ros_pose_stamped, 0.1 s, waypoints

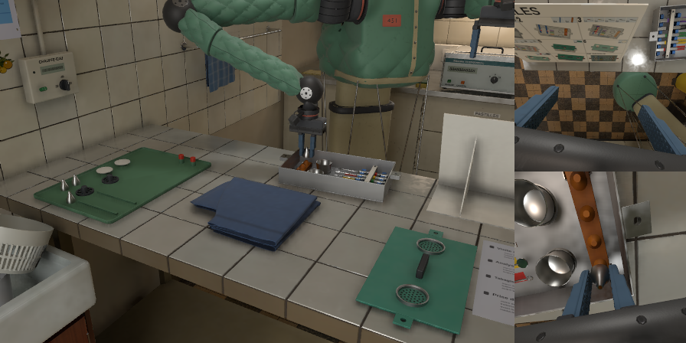R 378 -415 55, 0 0 -100, -59 -81 0, 25. L 657 4 397, 0 0 -100, -81 -59 0, 110. Base. Camera 1707 -850 589, -90 18 -40, 20 98 0
right_pose: {position: {x: 0.3780, y: -0.4146, z: 0.0551}, orientation: {x: -0.950, y: 0.312, z: 0.001, w: 0.002}}
right_gripper: {position: 0.0248}
left_pose: {position: {x: 0.6569, y: 0.0038, z: 0.3972}, orientation: {x: -0.892, y: 0.452, z: 0.001, w: 0.001}}
left_gripper: {position: 0.1100}
base: {forward: 0.0000, left: 0.0000, turn_left: 0.000}

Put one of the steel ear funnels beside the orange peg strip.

right_pose: {position: {x: 0.3778, y: -0.4145, z: 0.0442}, orientation: {x: -0.949, y: 0.315, z: -0.002, w: 0.000}}
right_gripper: {position: 0.0000}
left_pose: {position: {x: 0.6568, y: 0.0038, z: 0.3972}, orientation: {x: -0.892, y: 0.452, z: 0.003, w: 0.001}}
base: {forward: -0.0001, left: 0.0000, turn_left: -0.001}
